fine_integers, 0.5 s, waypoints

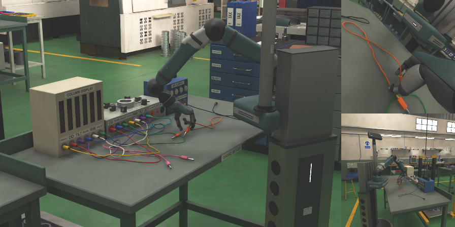R 284 337 31, 5 -16 -99, -64 -76 9, 20, tips 15 22 124, 16 69 125, 6 44 73. Base. Camera -1701 1440 767, 85 -44 -28, -46 -89 0
28415,33698,3071,28252,-10225,1550,1968,1488,2190,12441,1558,6902,12510,648,4413,7258,0,0,0

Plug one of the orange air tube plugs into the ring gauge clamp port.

28364,33615,6115,28226,-10251,1519,1564,1494,2419,12434,1524,6879,12515,648,4309,7387,20,0,-4
